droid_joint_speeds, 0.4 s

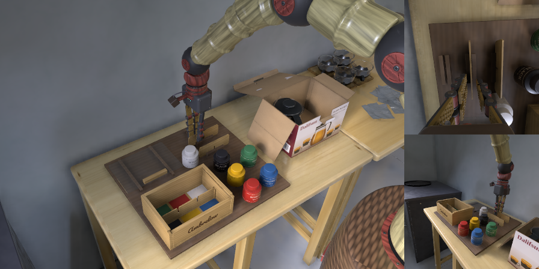R joints 11 49 24 65 0 42 95, 724 -139 805, 0 0 -100, -96 28 0, 20. Torso joints 262. Camera 144 580 1640, 45 -58 -67, -78 -62 1

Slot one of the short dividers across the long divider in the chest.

[0.00, 0.01, 0.00, -0.01, 0.00, 0.01, 0.00, 1.00, 0.000]
